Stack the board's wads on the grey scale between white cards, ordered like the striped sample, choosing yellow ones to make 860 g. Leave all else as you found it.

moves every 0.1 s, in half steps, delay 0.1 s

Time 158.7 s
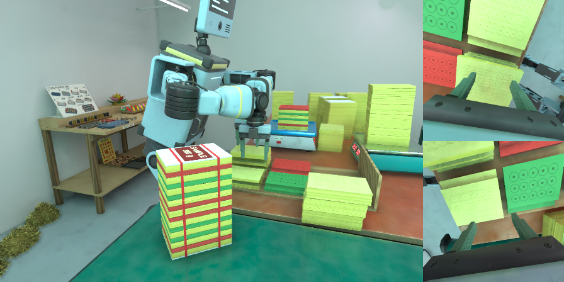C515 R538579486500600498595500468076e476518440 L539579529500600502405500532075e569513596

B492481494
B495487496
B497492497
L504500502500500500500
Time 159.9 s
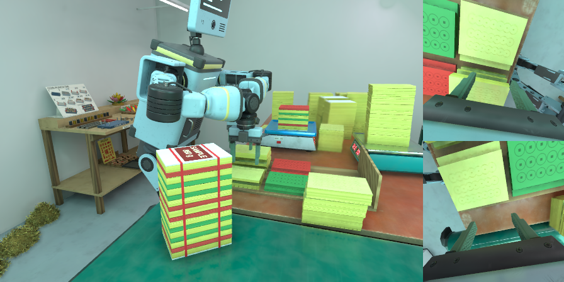C515 R528579475500600498594500466076e466518432 L530579518500600502406500535075e562513586

R500564502 L496564492
R498574502 L498574492
R500566500 L500566496
R500554500 L498554500
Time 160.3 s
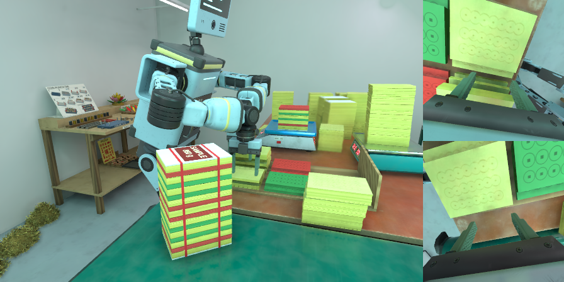C515 R528592475499600498594500465076e467522433 L530592517500600502406500535075e561519584

R500538502 L498538498
R504520510 L496520490
R506506518 L494506482
R506500518 L494500482
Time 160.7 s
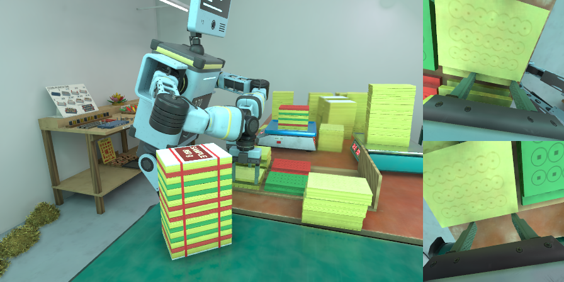C515 R529599477499600498594500465076e469526434 L529599515500600502406500535075e558524583

R506500518 L494500484
hold
R504496514 L496494490
R502480514504502500500 L500478494
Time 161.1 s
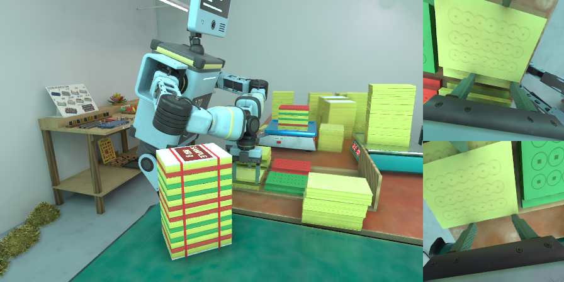C515 R529599478499600496594500465076e471527434 L528599514501600503406500534075e557524581

R506458518504504498500 L506458500496506500500
R515438530504508498500e520478500 L522438516496510500500
R527428547504510500500e544478507 L535428533498512502500
R539426557502510500500e560482515 L547424545498512502500
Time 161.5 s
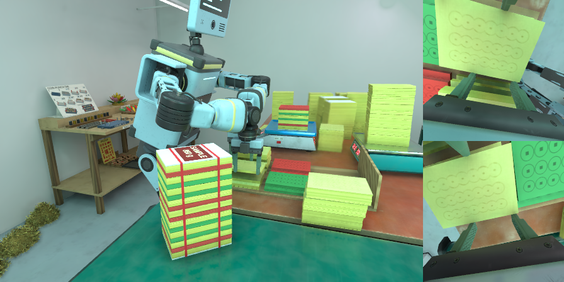C515 R531589482499600497592500462076e473524434 L532589517502600503408500538075e560520584

R543428563502510500500e570484521 L551426551498512502500
R545430567502510498500 L553430555498512502500
R545432569502510498500 L555434557498512502500
R549432569502510498500 L557432557498512500500
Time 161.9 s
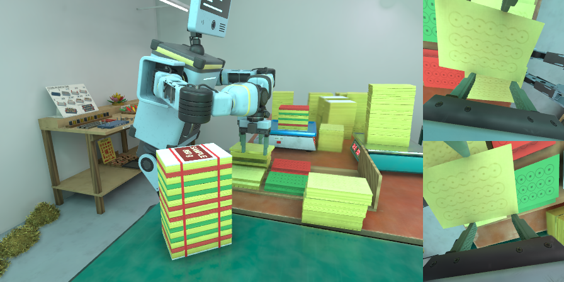C515 R541574494499600497589500455076e487520438 L543574529501600503411500545075e569510597

R549438571502510500500 L557436557498510500500
R549438571502510500500 L559438559498510502500
R548438573504510498500 L559438561498512502500
R550440575504510498500 L561440563498512500500
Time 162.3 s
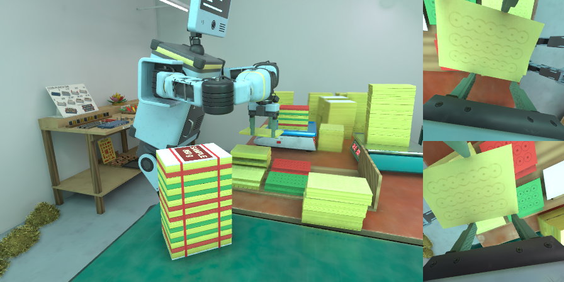C515 R551561508498600497585500448076e504516448 L556561543501600502415500552075e575503614

R550442575502510498500e565464563 L559442561498510500500
R550444575502510500500e561446567 L561442563498510500500
R552446577502510500500e553440567 L563444563498512500500
R552448577502512498500e548452573 L563450563498512502500
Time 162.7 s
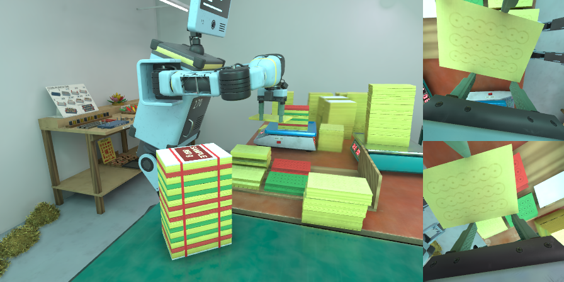C515 R562549523498600498581500442076e518507461 L570549557502600502419500558075e576497631

R552452579502512498500e544464577 L565454565498512500500
R548468577502514498500 L563468561500514500500
R541484569502516498500 L557484553500516500500
R523492542 L533492531498510500500
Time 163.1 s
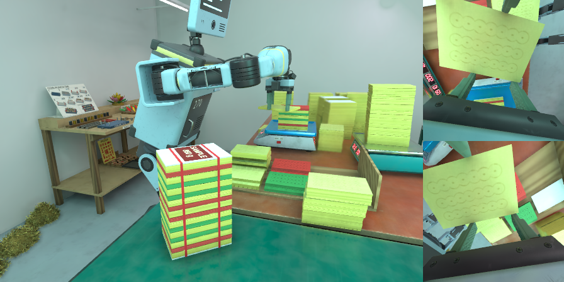C515 R573541538498600498575500434076e528499477 L584541572501600502425499566075e575495645

R508496518
hold
hold
hold
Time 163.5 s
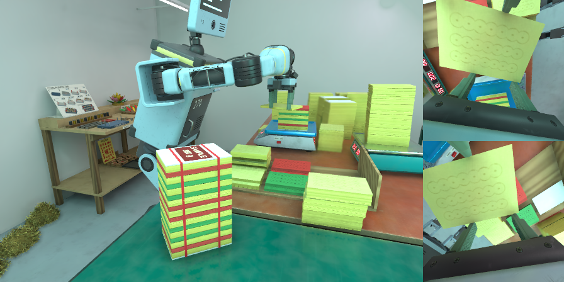C515 R575541541498600498573500432076e530499483 L587541575501600502427500568075e574495649

hold
L498498496 B502501505
R500498504 B508501517
B517501533
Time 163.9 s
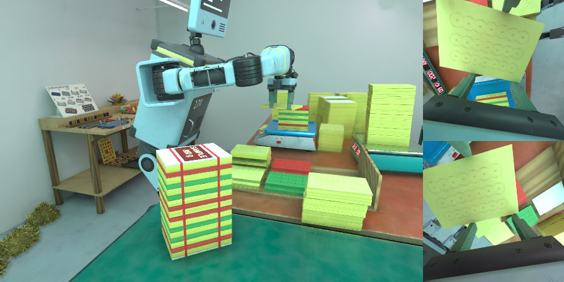C515 R575541543499600498574500432076e531499483 L587540576502600502426500568075e574495650

B524502547
B530503558
B533503566
B534503569
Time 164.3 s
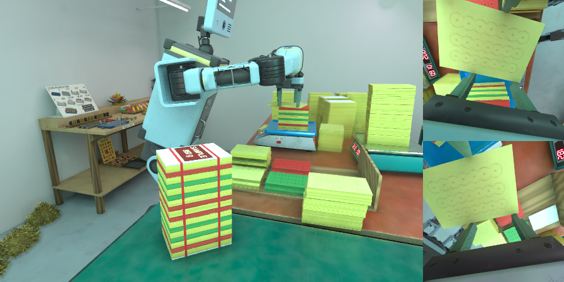C515 R591541558499600498583500445076e552499491 L597540593501600502417500555075e573495662

B532503566
B529503560
B525503551
B519502537
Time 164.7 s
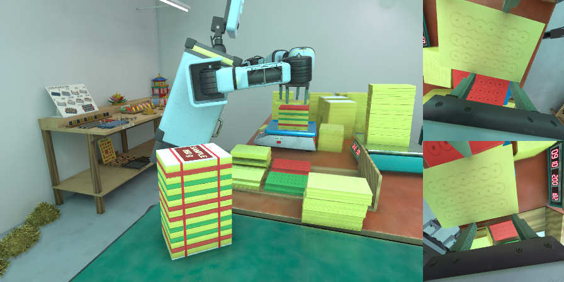C515 R606541581499600497592500462076e582499508 L606541617501600502408500538075e568495680

B511501521
hold
hold
hold
